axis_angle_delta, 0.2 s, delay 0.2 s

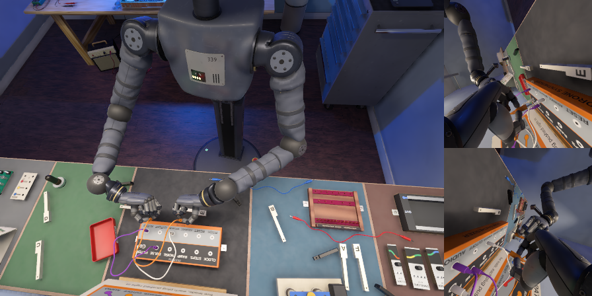R 576 -100 153, 68 56 -47, -64 77 0, 0, tips 19 35 107, 19 55 108, 7 45 62, -10 43 56, -22 42 51. L 548 -8 137, 84 -26 -48, 34 94 9, 1, tips 17 -34 107, 19 -55 108, 6 -44 63, -10 -42 56, -22 -41 51. Base. Camera 621 221 944, -43 -17 -88, -26 96 -6

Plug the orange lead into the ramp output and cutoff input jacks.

right position: 0.0 0.0 0.0; thumb: 0.1 0.7 -0.3; index: 0.1 -0.7 -0.4; middle: 0.0 -0.1 0.1; ring: 0.0 0.0 0.0; little: 0.0 0.0 0.1
left position: 0.5 0.2 -2.5; rotation: -0.28 0.13 0.95 3.0; gripper: 0.0; thumb: 0.1 -0.9 -0.4; index: 0.1 0.8 -0.5; middle: 0.0 0.0 0.0; ring: 0.0 0.1 0.0; little: 0.1 0.1 0.1
base: 0.0 0.0 0.0
